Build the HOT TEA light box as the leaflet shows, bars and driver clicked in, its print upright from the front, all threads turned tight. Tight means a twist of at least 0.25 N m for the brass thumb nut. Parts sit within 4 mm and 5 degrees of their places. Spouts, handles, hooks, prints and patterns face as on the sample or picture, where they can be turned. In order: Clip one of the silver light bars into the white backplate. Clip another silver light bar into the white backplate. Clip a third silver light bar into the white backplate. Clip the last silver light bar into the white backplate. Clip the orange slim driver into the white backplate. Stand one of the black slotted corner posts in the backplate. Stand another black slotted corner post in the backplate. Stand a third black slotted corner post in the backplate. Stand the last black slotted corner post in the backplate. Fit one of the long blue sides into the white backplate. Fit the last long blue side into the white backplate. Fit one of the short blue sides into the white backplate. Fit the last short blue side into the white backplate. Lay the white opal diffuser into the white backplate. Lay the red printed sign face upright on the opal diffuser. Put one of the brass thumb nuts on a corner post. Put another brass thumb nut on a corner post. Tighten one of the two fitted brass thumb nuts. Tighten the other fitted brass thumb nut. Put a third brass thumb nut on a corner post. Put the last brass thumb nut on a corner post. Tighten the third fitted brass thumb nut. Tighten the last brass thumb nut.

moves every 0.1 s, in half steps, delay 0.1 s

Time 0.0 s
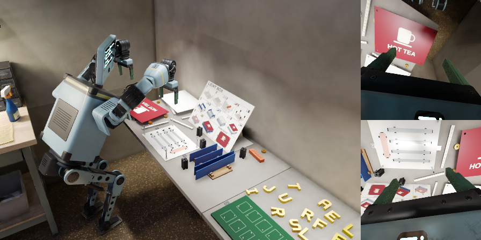C531 R484683618500600501427500568110e443647555 L407676692501600499425501567110e357658736

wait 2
R500502500 L500502500
Re502494496 Le498496504
Re503488494 Le497490506
Re503484494 Le497488508
Re505484494 Le497490508
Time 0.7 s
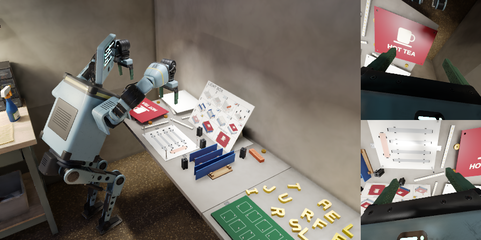C531 R484683618500600501427500568110e443646554 L407676692501600499425501567110e356657737

Re505480494 Le497488508
Re505478493 Le497484510
R500502500e507476493 L500502500e495482509
Re507474493 Le495482509
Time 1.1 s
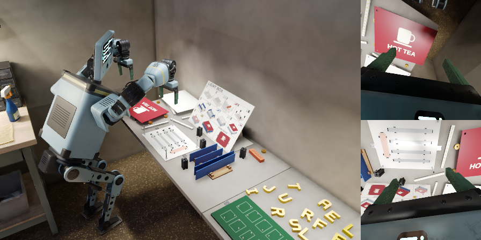C531 R484684618500600501427500568110e444642553 L407676692501600499425501567110e356654738

Re507474493 Le497482510
Re509474493 Le495480509
Re509472493 Le495480509
Re509470495 Le495478509
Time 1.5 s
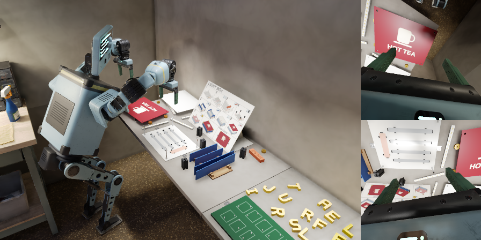C531 R484684618500600501427500568110e445636551 L407676692501600499425501567110e355650740

Re509470495 Le495478507
Re509470495 Le493478507
Re509468495 Le493476505
Re508466497 Le493474505
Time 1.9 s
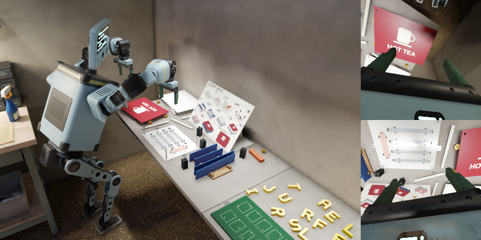C531 R484684618500600501427500568110e447630550 L407676692501600499425501566110e354645742

Re508466497 Le491476505
R502500500e508470499 L498500500e492478503
Re508474499 Le492480501
R500500500e506480499 Le494484501
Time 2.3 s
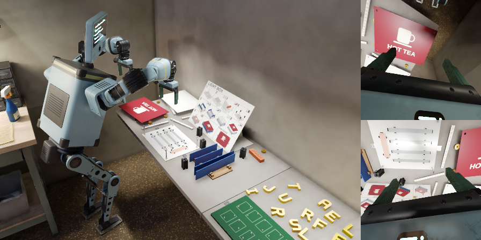C531 R484684618500600501427500568110e449622549 L407676692501600499425501566110e352640743

Re504482498 L500498500e494484499
R500498500e504486498 Le496486500
R500496500e502490498 L500496500
Re500494500
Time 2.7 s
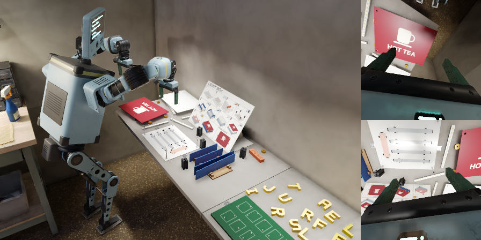C531 R484684618500600500427500568110e450619549 L407676692501600499425501566110e351637743

hold
hold
hold
L500498500
R500498498500502500500
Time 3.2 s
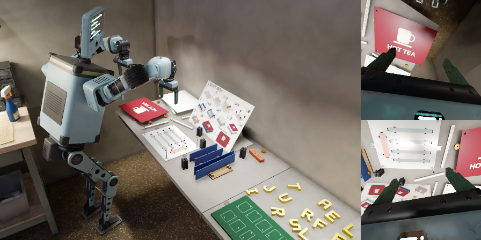C531 R484684618500600501427500568110e450618549 L407676692501600499425501566110e351636742

R501500494502504500500
R501504490502506500500
R500506486504508502500
R500506484504510502500e498518480
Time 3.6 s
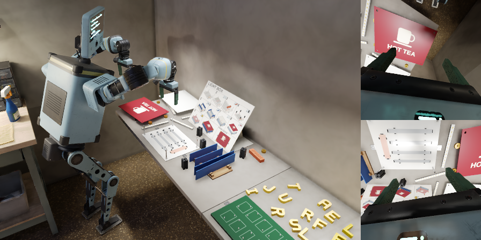C531 R484684616500600502429499571110e450619548 L407676692501600499425501566110e351636742

R500508482504510502500e499522476
R500512482504512502500e497524475
R498516482506514505500e497528475
R496518483505514507500e499534474
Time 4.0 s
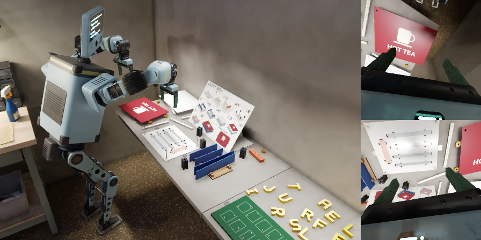C531 R484687613498600505436495576110e449623543 L407676692501600499425501566110e351636742

R496518483507514507500e499536474
R494524485507514507500e499540474
R491526491507514507500e501544476
R488528497507514509500e504548480
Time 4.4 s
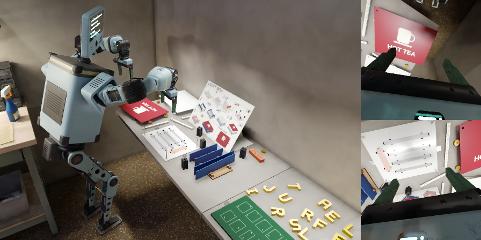C531 R483691609493599511445487582110e449631537 L407676692501600499425501566110e351636742

R486530500507514511500e508550485
R485530506507512511500e510552487
R483530512505510511500e513556489
R480532518505508511500e517556496
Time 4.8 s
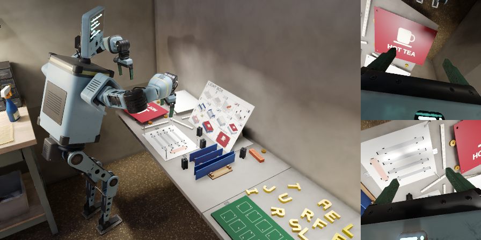C531 R480698610487598517454479586110e450641533 L407676692501600499425501566110e351636742

R479530526505506509500e518552502
R476528532505504509500e521550508
R474526535503502508500e524548515
R474520537501502508500e526542519
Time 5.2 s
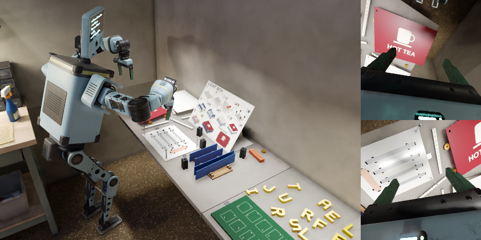C531 R475704616481596521459473587110e454653533 L407676692501600499425501566110e351636742

R473520539499500506500e530540523
R473514541500498504500e529530527
R473512541498496502500e530524534
R475510539496496502500e530520536
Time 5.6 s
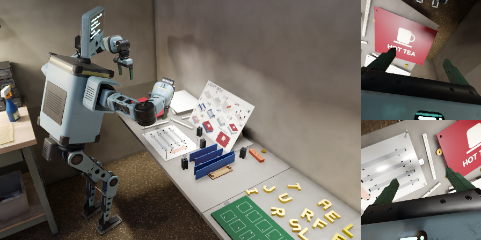C531 R469708624477595520460472587110e460661538 L407676692501600499425501566110e351636742

R475506539496496500500e532516538
R478504536494496497500
R478502532494496495500e526508537
R481500528493496493500e524496535
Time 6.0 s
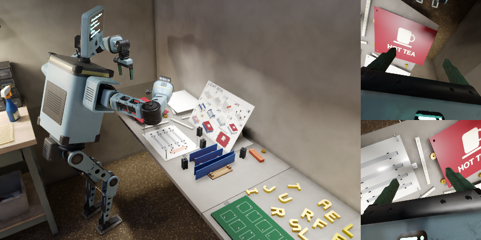C531 R464709633477596516457476587110e466665546 L407676692501600499425501566110e351635742

R485496524493496491500e522482535
R487496523493496491500e520476533
R490494519493498489500e516476532
R492494515493498489500e514478532
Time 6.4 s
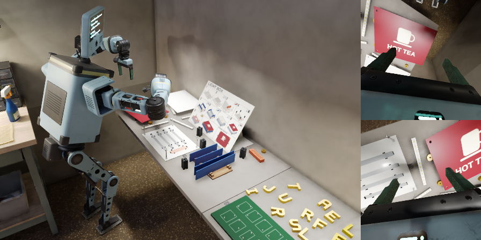C531 R461709638483598510453483587110e471662554 L407676692501600499425501566110e351636742

R495494511493498489500e511478525
R497496510493498489500e511480527
R497494508493500489500e509476523
R498494504495500491500e506480519
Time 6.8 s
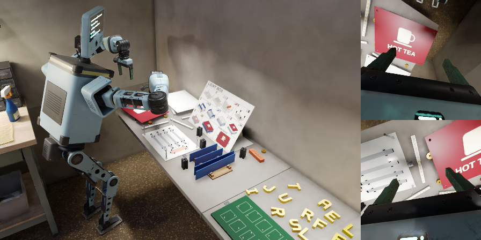C531 R460708640492600504451492587110e473657560 L407676692501600499425501566110e351636742

R502492504497500492500
R502496502495500491500e504486515
R502498502
R502496502498500496500
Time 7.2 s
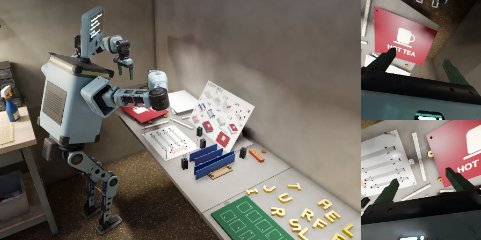C531 R460706641498600501451498587110e475654564 L407676692501600499425501566110e351636742

R500498500498502496500
R500498500
hold
hold
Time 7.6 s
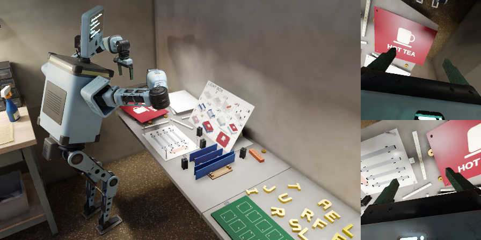C531 R460706641500600500452500588110e475653565 L407676692501600499425501566110e351636742

R500508500498500504460
R500520500495500506460
R500540500495498511460e503502506
R498558500492500517460e507504513
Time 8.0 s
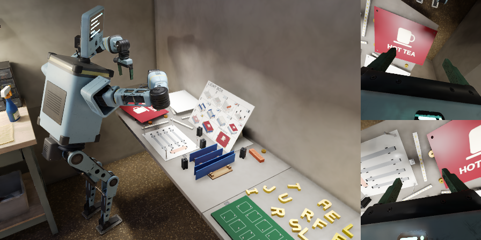C531 R460709641497600498451500587087e475653566 L407676692501600499425501566110e351636742

R498572498488500521460
R498584498487500523466
R500572500490500519500
R498560498492500513500
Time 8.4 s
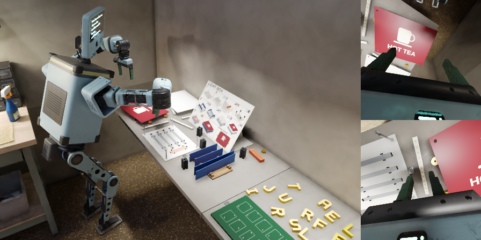C531 R460725641482598490451500587032e477656570 L407676692501600499425501566110e351636742

R498540498495500507500
R498522500
R500510500
hold
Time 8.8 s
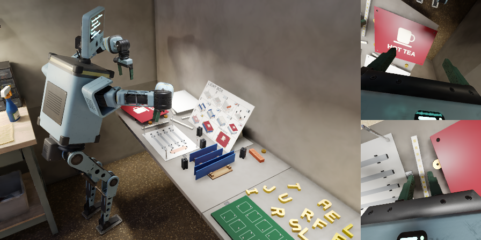C531 R459732641477596487451500587031e478660573 L407676692501600499425501566110e351636742

hold
hold
R500504502
R500512502
R500522500
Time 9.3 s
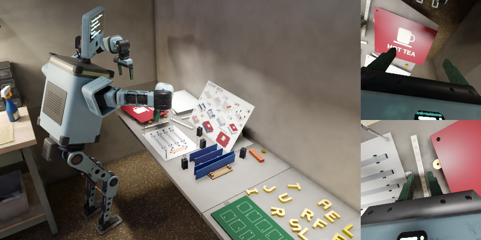C531 R459733641477596487451500587031e478660573 L407676692501600499425501566110e351636742

R500530500
R500534500502500500500
R500534500
R500524500
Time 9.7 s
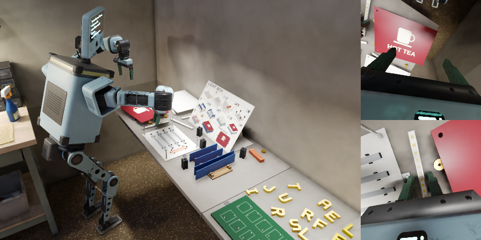C531 R459740641477597487451500587031e478662574 L407676692501600499425501566110e351636742

R500516500e501496510
Re500494504
hold
hold
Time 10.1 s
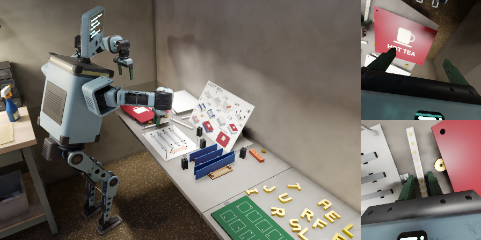C531 R459742641477597488451500587031e479662575 L407676692501600499425501566110e351636742

R500500500500500500468
hold
hold
hold
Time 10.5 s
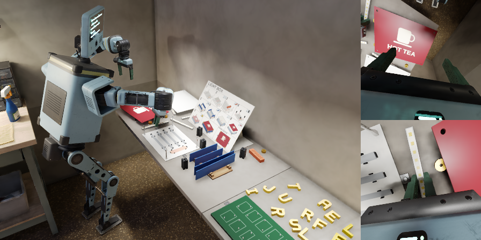C531 R459743641477597488451500587015e479662575 L407676692501600499425501566110e351636742

hold
hold
R500488500
R500476500
R502460498500498500500
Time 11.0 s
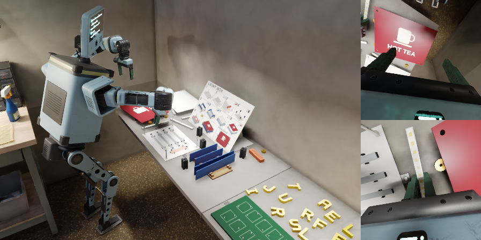C531 R459741641477597488451500587014e478662575 L407676692501600499425501566110e351636742

R505450493500492498500
R510454487502482498500
R514468481504474498500
R519486474504468498500
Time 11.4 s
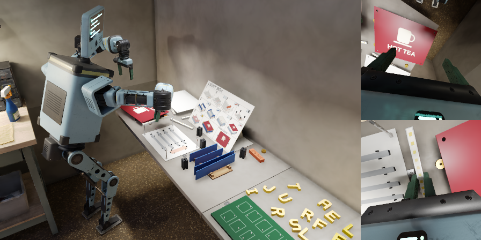C531 R461732639479597487444499583014e477660571 L407676692501600499425501566110e351636742

R523496470504464496500
R523502470502462496500
R523502470502462496500
R523502470502462496500
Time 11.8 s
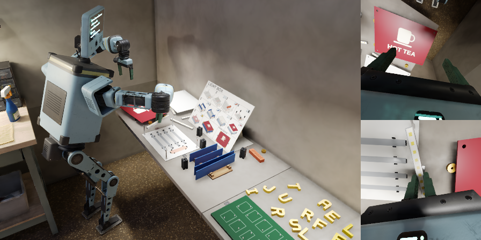C531 R465731633485598485424498565014e476660566 L407676692501600499425501566110e351636742

R523502470502462496500
R523504470500460498500
R521502470500460498500
R523502470500462498500
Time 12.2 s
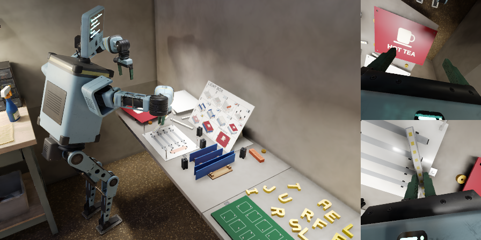C531 R471731626492598483408499540014e474661560 L407676692501600499425501566110e351636742

R523502470500462498500
R523502470498462498500
R523502470498462498500
R523502470498460498500
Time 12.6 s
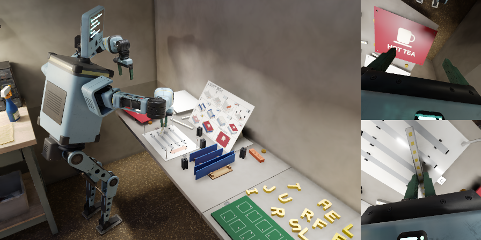C531 R476732620498598481401501512014e471663555 L407676692501600499425501566110e351636742

R524502468496460498500
R521502470496462500500
R521502470496462500500
R523502470494462499500
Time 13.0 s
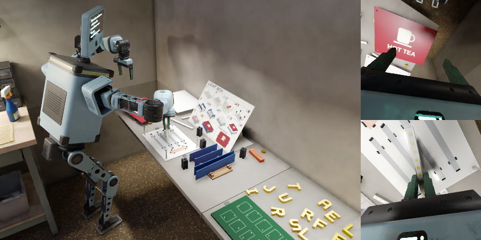C531 R480732613505598480401501483014e468664550 L407676692501600499425501566110e351636742

R523502470494462499500
R523506472494464499500
R519510476496466500500
R514514481496474500500
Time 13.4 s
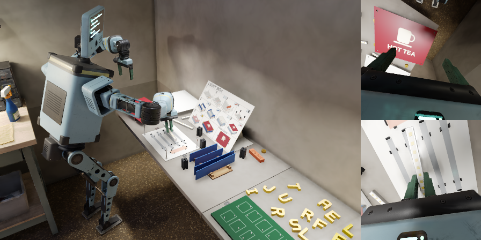C531 R485733607511597478410500457014e465665545 L407676692501600499425501566110e351636742

R510518487496482500500
R507518493
R502514498
hold
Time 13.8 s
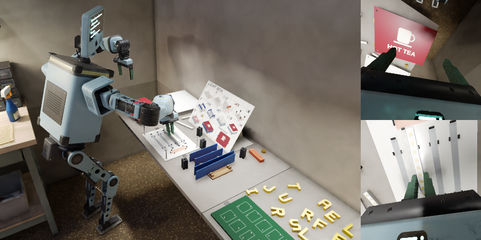C531 R487737605514596477415500447014e464666544 L407676692501600499425501566110e351636742

R500502500
hold
hold
R498504500500498500500
R498508500
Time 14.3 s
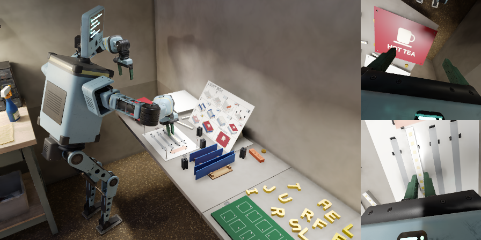C531 R487737605514596477415500447014e464666544 L407676692501600499425501566110e351636742

R498512502502498498500
R500516502
R500518502
R500518500
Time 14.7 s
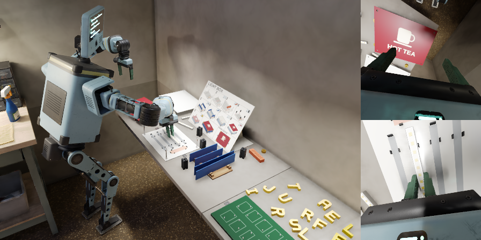C531 R487740605515597478416501446014e464666544 L407676692501600499425501566110e351636742

R500520500
R500526500
R500528500
R500530500
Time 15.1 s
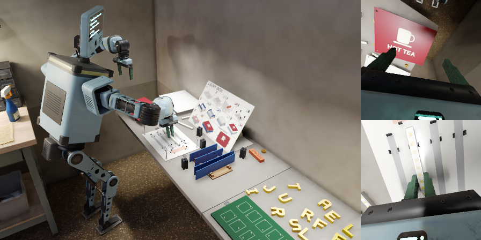C531 R487741605515596478416501446014e465666544 L407676691501600499425501566110e351636742

hold
R500528500
R500520500
R500510500
R500504500
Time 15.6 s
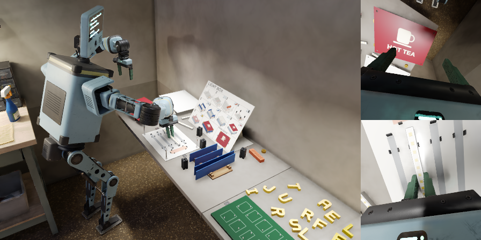C531 R487741605516596478416501446014e465666545 L407676692501600499425501566110e351636742

R500498500
R500496500
hold
hold
R500496502502500502510
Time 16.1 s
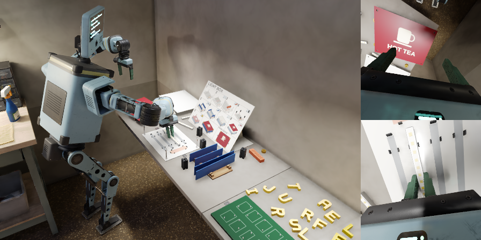C531 R487741605515596478416501446014e464666544 L407676692501600499425501566110e351636742

hold
hold
hold
hold
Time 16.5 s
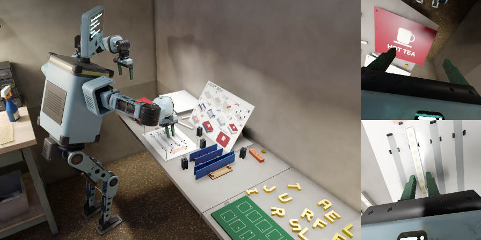C531 R487741605515597478416501446024e464666544 L407676692501600499425501566110e351636742

hold
R500496500
R500486500
R503476510502498502500
R509470527504494504500
